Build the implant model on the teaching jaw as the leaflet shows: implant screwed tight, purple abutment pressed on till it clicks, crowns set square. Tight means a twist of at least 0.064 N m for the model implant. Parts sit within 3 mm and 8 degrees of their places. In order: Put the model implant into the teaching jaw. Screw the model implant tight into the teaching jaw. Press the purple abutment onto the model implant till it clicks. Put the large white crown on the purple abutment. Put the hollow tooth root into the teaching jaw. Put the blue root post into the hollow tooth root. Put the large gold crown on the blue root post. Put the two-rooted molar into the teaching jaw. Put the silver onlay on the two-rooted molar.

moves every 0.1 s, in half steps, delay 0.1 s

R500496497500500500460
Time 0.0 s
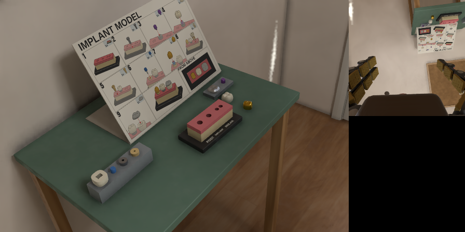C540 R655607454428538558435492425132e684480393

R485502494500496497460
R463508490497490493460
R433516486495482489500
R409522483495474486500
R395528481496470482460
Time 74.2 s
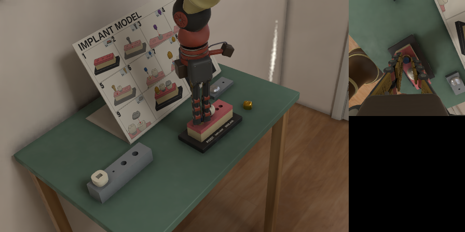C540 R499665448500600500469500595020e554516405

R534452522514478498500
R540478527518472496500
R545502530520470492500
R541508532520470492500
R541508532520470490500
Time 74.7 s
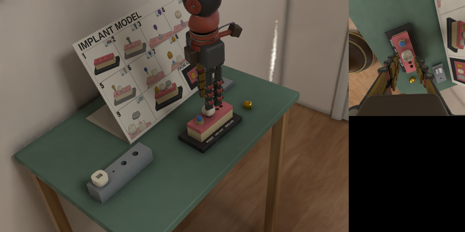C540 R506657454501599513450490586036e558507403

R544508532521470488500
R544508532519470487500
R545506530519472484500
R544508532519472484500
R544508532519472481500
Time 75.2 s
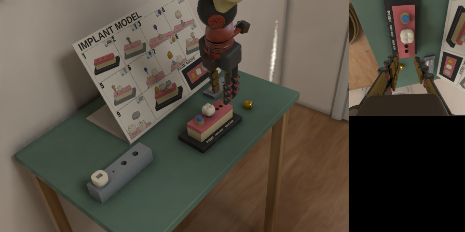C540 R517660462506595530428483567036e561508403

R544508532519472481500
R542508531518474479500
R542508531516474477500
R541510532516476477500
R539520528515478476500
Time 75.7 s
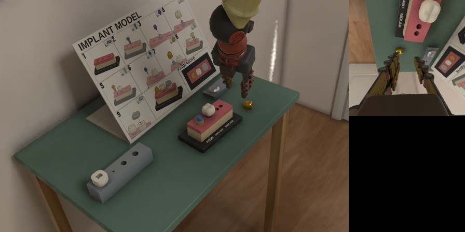C540 R527663470512588546411489545036e562513402

R534536522512482479500
R523542516508486486500
R514536508505494494500
R506522502
R503512500503500500500
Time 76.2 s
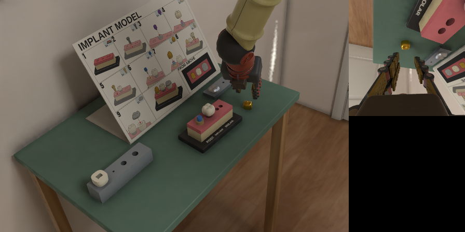C540 R534671475518582555405499532036e562523404

hold
hold
hold
R503498500
hold
hold
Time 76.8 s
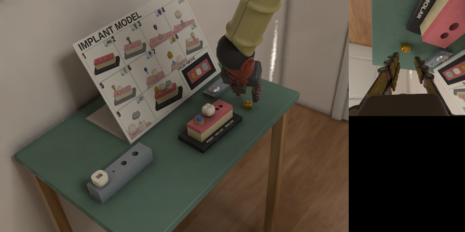C540 R534673475518581556405499532036e561525404

R506508502
R508518503
R508524503
R503522502
R504524501
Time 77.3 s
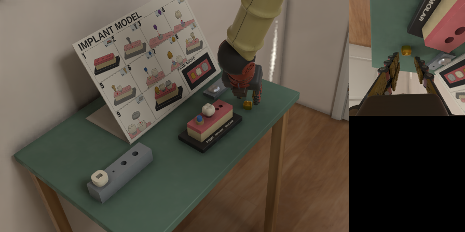C540 R534677476518581556405499532036e561528405

R503520500
R503510500
R503500500499500502500
hold
R503498500500500500485
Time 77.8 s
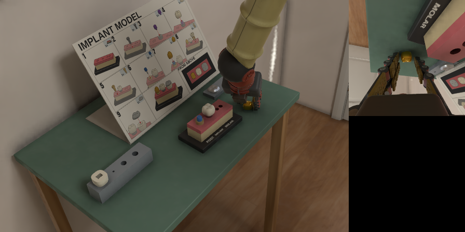C540 R534681476518581555405499532036e560532405

R503498500
hold
hold
hold
hold
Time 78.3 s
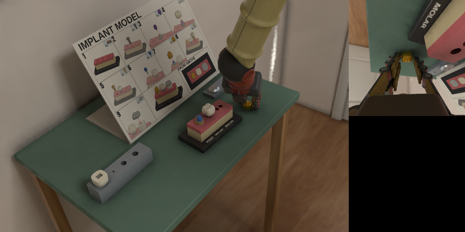C540 R534681476518581555405500532032e560533405

hold
hold
R501482498
R500458497499502502500
R485434487499506502500
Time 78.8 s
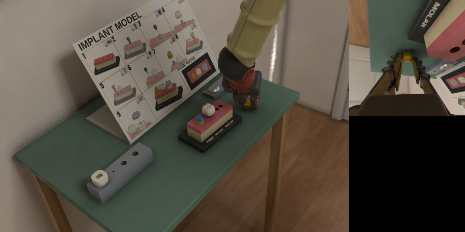C540 R534680476518581555405500532025e560532405

R464424469496514502500
R442428450494522501500
R428436443494526501500
R423446436496528499500
R423448436498528499500
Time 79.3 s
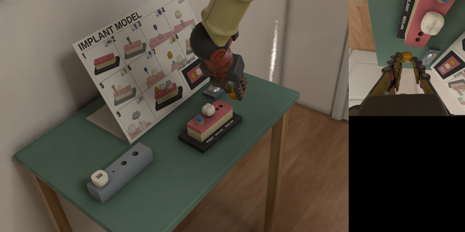C540 R523664467524583550410499544025e555519399

R423446436500528497500
R423446436501528498500
R431468442502526497500
R445506453502522497500
R466534468502514497500
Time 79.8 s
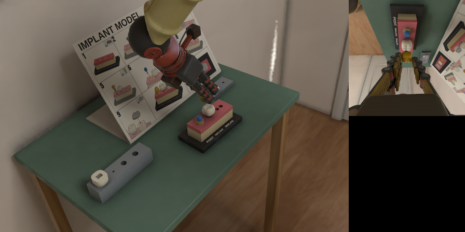C540 R502653450538582543425500566025e544519388

R485536487503506500500
R500522497
R506512499
R504502501499500502500
R503500500
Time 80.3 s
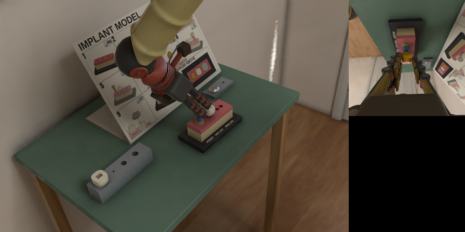C540 R498660447540581542428500569025e539528386

hold
R503498500
hold
R504498501
R506502499
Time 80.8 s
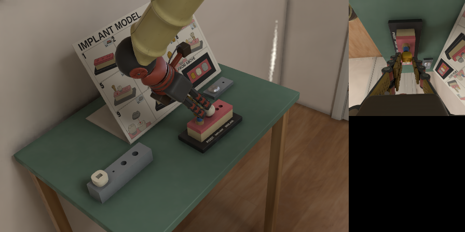C540 R498660447540581542428500569025e539529387

R506506499500502500500
R503510500
R503512500
R503514500500500503500
R503512500
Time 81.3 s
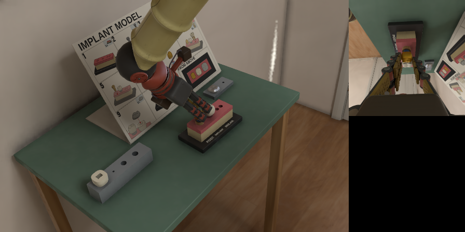C540 R498663447541581542428500570025e538531387

R506508499
hold
R503498500
hold
hold
R503498500500500500510
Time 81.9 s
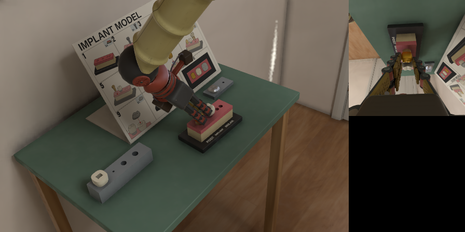C540 R499665447540582542428499570025e538533387

R503498500500500500508
hold
hold
hold
hold
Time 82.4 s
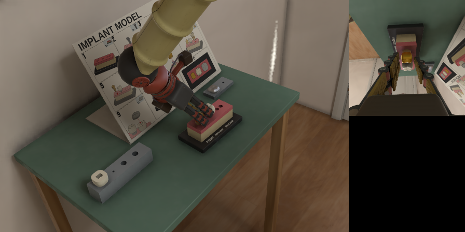C540 R498666447540581542428500570035e538533387

R504486501
R504468501
R494454495494500501511
R482454484487502501500
R466468473477504501500
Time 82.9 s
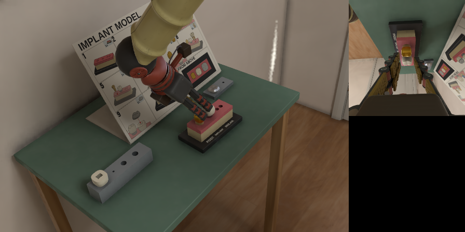C540 R497659446540583540428501570033e539529387

R451488465469504502500
R442502460464504506500
R443508459463504510500
R443506459464504516500
R446504458464504519500
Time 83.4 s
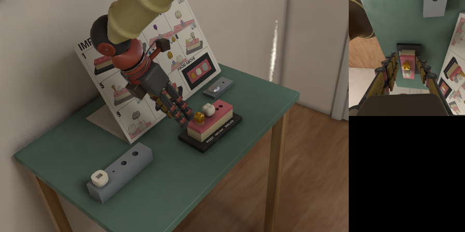C540 R484658436537592514430517569044e536532389

R448502460466502520500
R448504460468502521500
R447506461468504524500
R447504461468504526500
R448504462472504529500
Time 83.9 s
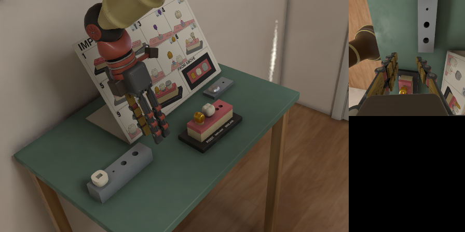C540 R469660426521597486428525565044e536538393

R448502462475504531500
R451504462476504532500
R450502464478504534500
R451502465480504535500
R451504465481504536500
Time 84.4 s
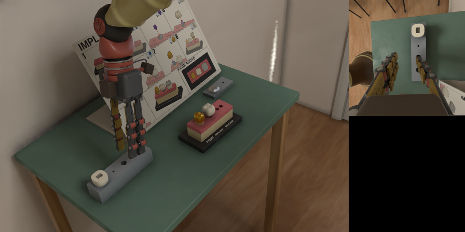C540 R456662417497594467424520562044e538540396

R451502465485506538500
R451502465487506538500
R460500471492506531500
R471500479494504522500
R482496487495504516500
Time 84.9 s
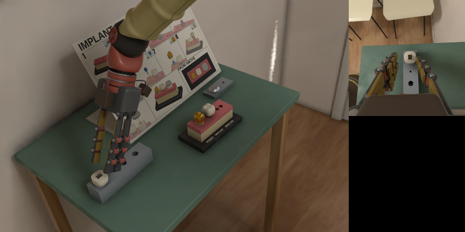C540 R443663408467584457423503564044e539541397

R491498491497502510500
R495496496498502506500
R501496498
hold
hold
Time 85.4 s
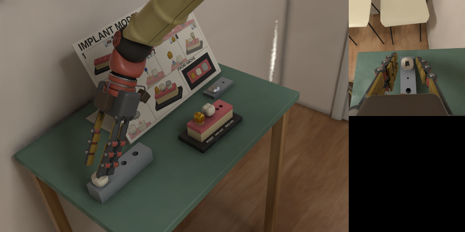C540 R440663407462581455424500565044e540542396

hold
hold
hold
R504494498
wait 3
R501506498502500501500
R498514496
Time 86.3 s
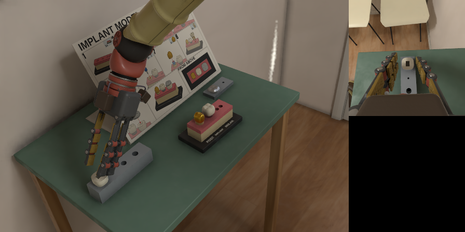C540 R440663406462581455424500565044e540542396

R499520494
R500520497
R501518498
R504516498
R503506500
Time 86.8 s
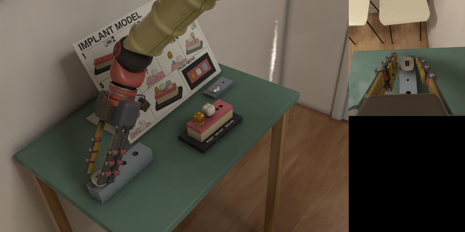C540 R440669406462581456424500565044e539547396

hold
hold
R504496498499500502485
hold
R503496500500500500500
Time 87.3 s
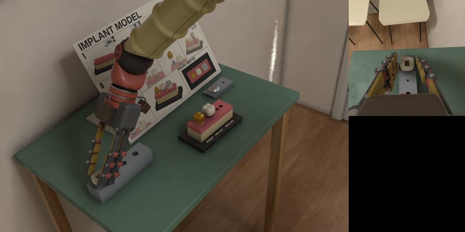C540 R439670406461581455424499565044e539548396

hold
hold
hold
R506492499e500520500
R506476499e504508498
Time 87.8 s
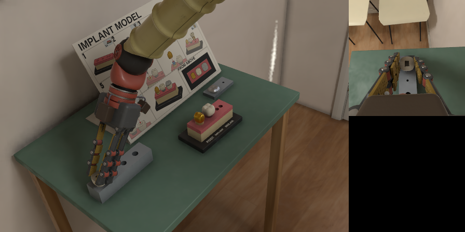C540 R439670406461581456424500565033e539549396

R504454501
R503436500
R510434503
R534440522
R560448544
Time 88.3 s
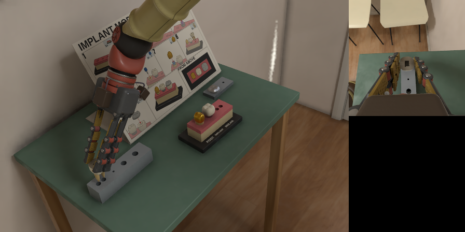C540 R440660406461581456424499566033e541540395

R581464559500498500500
R589478565
R591484566500500497500
R591484566
R589484565
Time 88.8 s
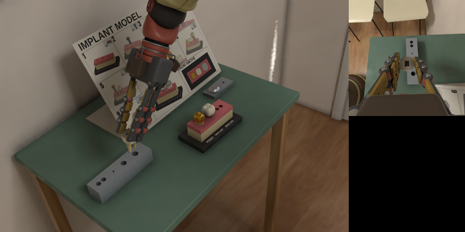C540 R461652422461581456425499566033e551528403

R591486566
R591486566501500498500
R592484567501502498500
R589482567
R591486566498502499500
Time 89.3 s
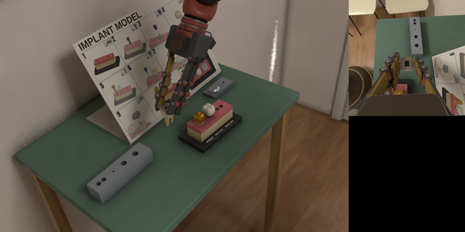C540 R481649438461581457425499566033e564521413

R589486567
R591486566500504500500
R589488565500504500500
R584498561499504502500
R565524547
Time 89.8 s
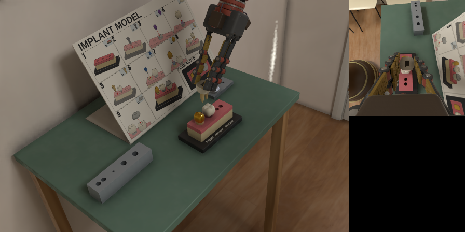C540 R506646457459581458427499569033e577518422

R542546531
R519546511
R506530502501502498500
R501514496
R501506496
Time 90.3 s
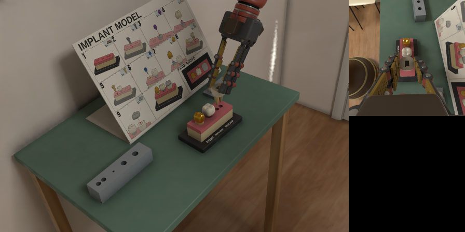C540 R514656463459581457428500569033e582525428

R502502497
hold
hold
hold
hold
R500496497
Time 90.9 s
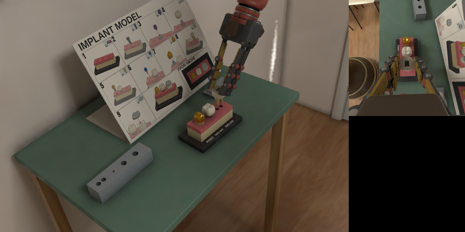C540 R514657463459581458428500569033e581526428

R498496496
R496496495
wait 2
R501496498
hold
R501498498
R502504497500498500500
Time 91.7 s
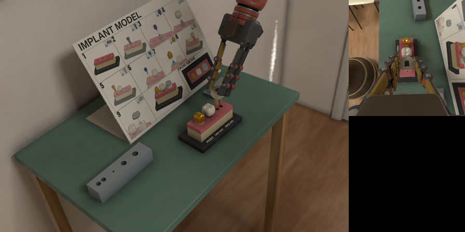C540 R513657463459581458428500569033e581526428

R502508497
R502510497
R501512498
R501522496
R501528496
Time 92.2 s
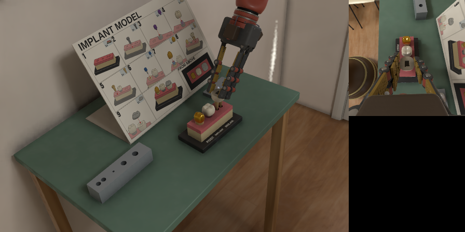C540 R513659463459581457427500569033e581529429

R500528497
R501520498
R502514497
R501506498
hold
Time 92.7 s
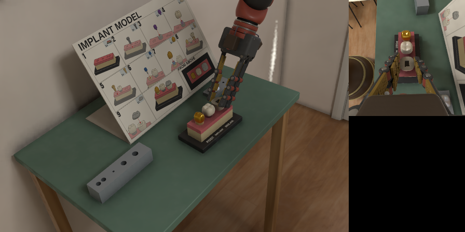C540 R513666463459581457427500569033e580534430

hold
R501500498500500500510
R501500498500500500508
hold
hold
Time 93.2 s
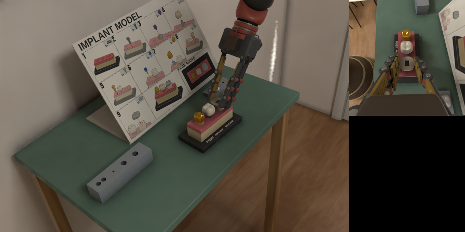C540 R513667463459581457427500569035e580535430

hold
hold
R501486496
R501468496
R500456500500502497503
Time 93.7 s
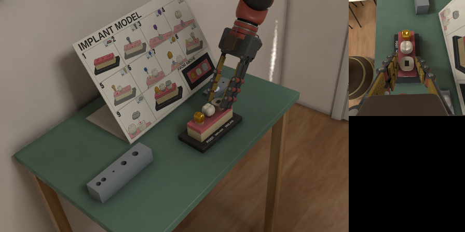C540 R513666463459581457427500569041e580535430

R501460508500512490500
R500474517499520484500
R499490522498526479500
R500502524499530477500
R498506526499532477500
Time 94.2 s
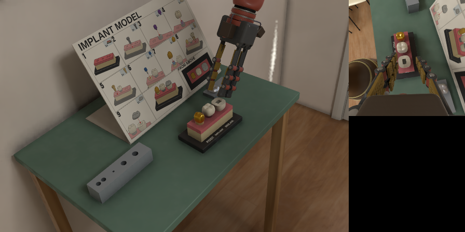C540 R513660467463585462439509579044e580528429

R498506526499532477500
R498506526501532478500
R500504527502532480500
R501504526501532481500
R500504527501534481500
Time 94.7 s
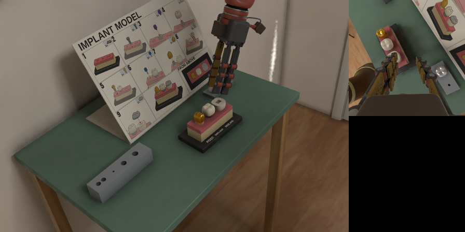C540 R512662474471591472467518593044e577528429

R500506524501534481500
R500506524501534481500
R500506524504534481500
R500504527506534482500
R500506524505534484500
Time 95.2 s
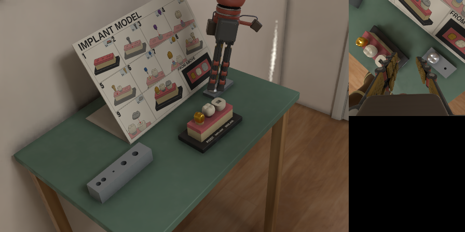C540 R512664481478595480497520598044e574530429

R500504527505536484500
R501506526506536485500
R500506524506534485500
R500506524508534486500
R500504527508536486500
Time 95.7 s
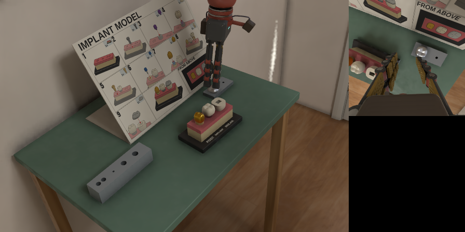C540 R512667489488599490533514593044e570533429

R500504527508536486500
R501508526509536487500
R501516523508534489500
R501522518509528491500
R500526510506516495500
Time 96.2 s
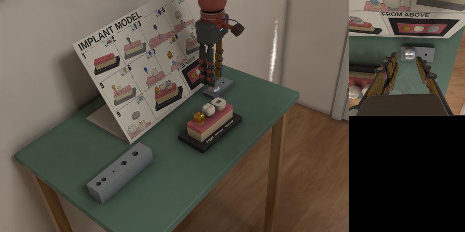C540 R511671496498600498562503579044e567539429

R500522503504506498500
R503514500
R504506498
R501498498
hold
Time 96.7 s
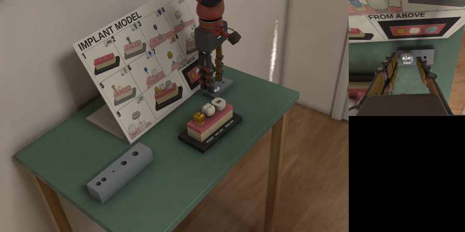C540 R511676497500600500565500576044e565545429

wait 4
R504494498
hold
R504496498
hold
hold
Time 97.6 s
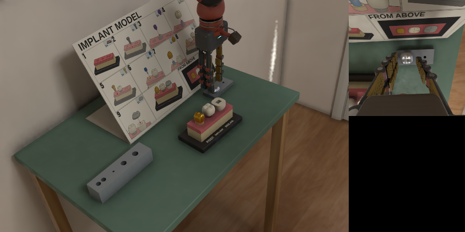C540 R511676497499600501565500576044e566545429

R501506498500502500500
R501514496
R501520496
R501516496
R502508497
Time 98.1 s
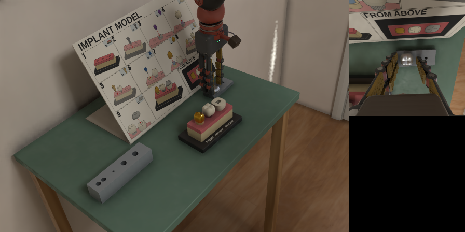C540 R511678497500600500566500575044e565548429

hold
R501496498500500500490
R501496498500500500485
hold
hold
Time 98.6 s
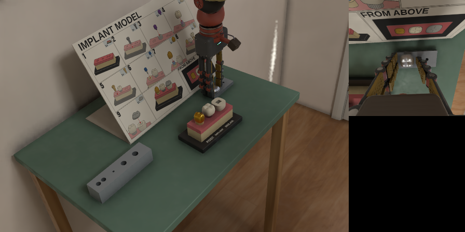C540 R511680497500600500566500575044e565550429

hold
hold
hold
hold
R502492497
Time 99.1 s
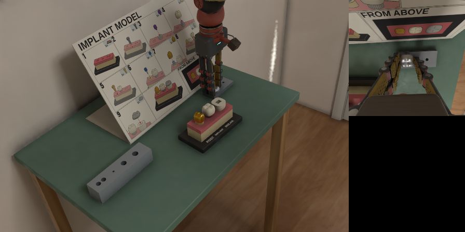C540 R511680497500600500566500575033e565549429

R502472497
R504448495500504500500
R502434487500516500500
R502438477500528500500
R501456471500534500500
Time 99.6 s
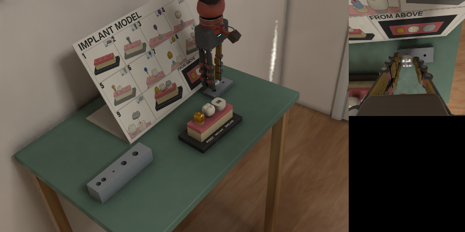C540 R511672496499600501569500572033e566541428

R501474468498538499500
R502488467497540500500
R501486468500540500500
R502484470500538500500
R504484468498538499500
